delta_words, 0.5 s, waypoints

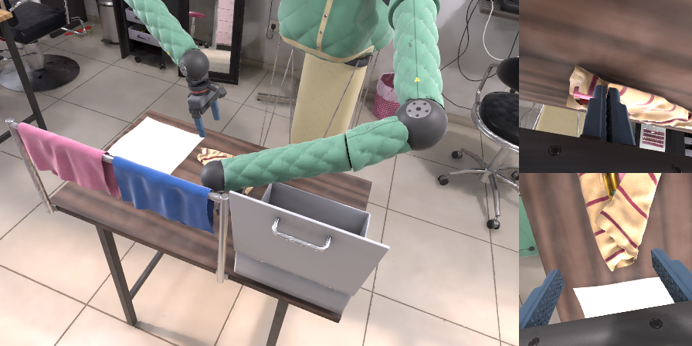R -92 760 1003, 23 97 -9, -35 0 -94, 95. L 5 850 823, 23 76 61, -94 0 35, 2. Camera 1653, 7 69 72, 100 -10 0

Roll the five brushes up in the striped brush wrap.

R right 0 tipaway 0 L left 1 down 3 near 2 tipaway 1 open 3
